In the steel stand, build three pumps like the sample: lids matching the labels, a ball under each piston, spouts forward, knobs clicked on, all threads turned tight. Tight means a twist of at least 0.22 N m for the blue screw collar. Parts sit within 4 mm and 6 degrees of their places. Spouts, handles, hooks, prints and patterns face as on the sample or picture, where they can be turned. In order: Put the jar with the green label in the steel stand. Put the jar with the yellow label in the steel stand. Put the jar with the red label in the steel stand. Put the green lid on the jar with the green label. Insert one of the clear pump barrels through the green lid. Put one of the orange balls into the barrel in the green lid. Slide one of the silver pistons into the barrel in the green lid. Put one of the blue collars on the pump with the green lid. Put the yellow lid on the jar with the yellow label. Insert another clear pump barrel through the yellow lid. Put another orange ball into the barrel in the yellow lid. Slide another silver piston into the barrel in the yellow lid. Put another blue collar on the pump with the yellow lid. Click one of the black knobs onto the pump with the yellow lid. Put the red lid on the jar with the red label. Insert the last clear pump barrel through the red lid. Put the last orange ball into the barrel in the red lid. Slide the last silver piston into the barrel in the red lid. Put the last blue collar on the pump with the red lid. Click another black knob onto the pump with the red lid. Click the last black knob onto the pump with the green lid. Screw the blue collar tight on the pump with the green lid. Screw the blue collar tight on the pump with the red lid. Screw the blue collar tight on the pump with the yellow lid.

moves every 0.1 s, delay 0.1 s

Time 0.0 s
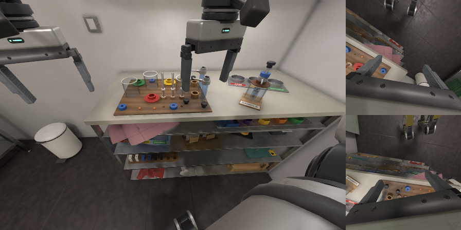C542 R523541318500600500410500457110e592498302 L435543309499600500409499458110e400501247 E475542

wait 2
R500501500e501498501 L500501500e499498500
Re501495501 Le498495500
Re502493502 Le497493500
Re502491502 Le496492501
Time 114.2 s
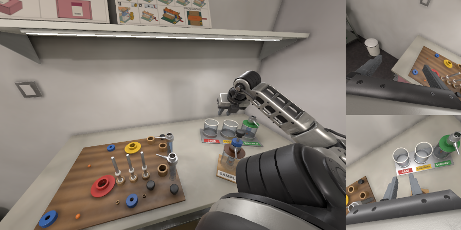C529 R562573375503583556600502492030e602563298 L383558252450554568581500559110e403533143 E452529

R450490477501496500500e491487524
R450490477501496501500e488483527
R450490477500495501500e485478530
R451490477500495500500e482476533
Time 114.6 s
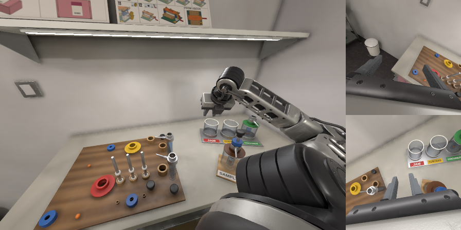C529 R540568365500582558600502498030e599557308 L383557252450554568581500559110e403533143 E452529

R450490477501495500500
R450490477501496500500
R450491477501496500500
R451492477501495500500
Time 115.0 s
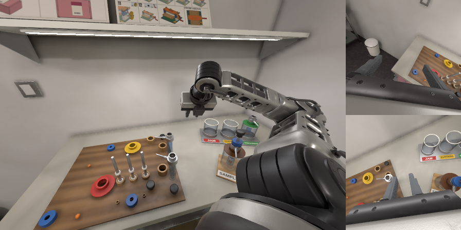C529 R519563355496581559600502505030e588545323 L383557252450554568581500559110e403533143 E452529

R451494477501495501500
R450498477501496501500e451465523
R450503477502496500500e447466519
R451508478502496500500e443472514
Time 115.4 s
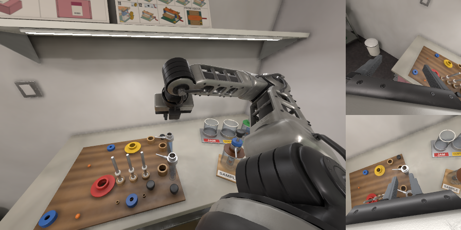C529 R497561345492580560599502511030e569529335 L383557252450554568581500559110e403533143 E452529

R454518479501495500500e445483510
R458528481501495500500
R468537485502495500500
R478541490502496501500
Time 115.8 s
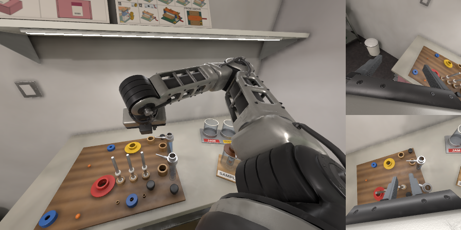C529 R477569336489578561598500518030e544521340 L383558252450554568581500559110e403533143 E452529

R489538495501497501500
R495530498500497500500
R499517499500498500500
hold
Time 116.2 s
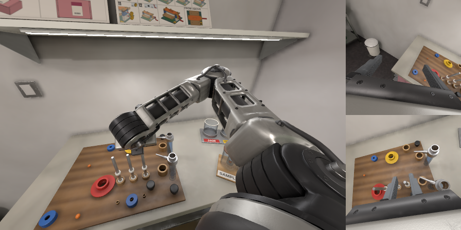C529 R471585333486577562597500522030e534527342 L383557252450554568581500559110e403533143 E452529

hold
R500499500
R500501500e499496499
R499507500
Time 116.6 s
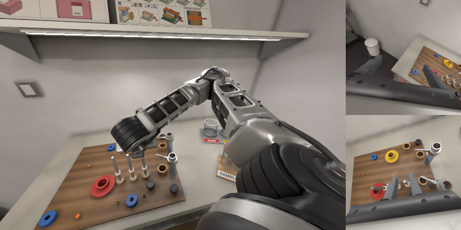C529 R471586333485577562597500523030e534528342 L383557252450554568581500559110e403533143 E452529

R499514500
R500520500
R500522500
R500519500
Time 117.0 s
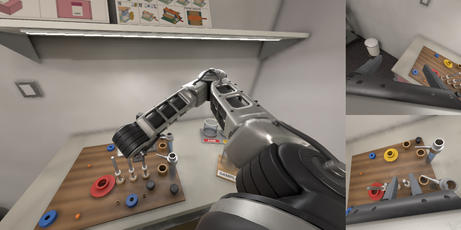C529 R470592333485577562597500523030e532529343 L383557252450554568581500559110e403533143 E452529

R500514500
R500507499
hold
R500500500
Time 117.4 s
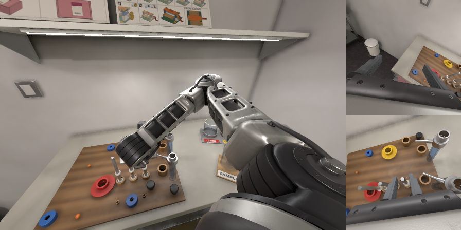C529 R470598333485577562597500523030e531533343 L383557252450554568581500559110e403533143 E452529

R500500500500500500470
hold
hold
hold
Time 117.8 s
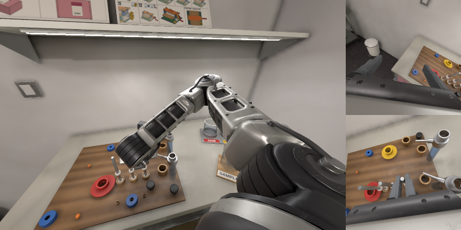C529 R470598333485577562597500523011e531533343 L383557252450554568581500559110e403533143 E452529

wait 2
R500487501
R501472501
R503457502e515477497
R506449505e520474495
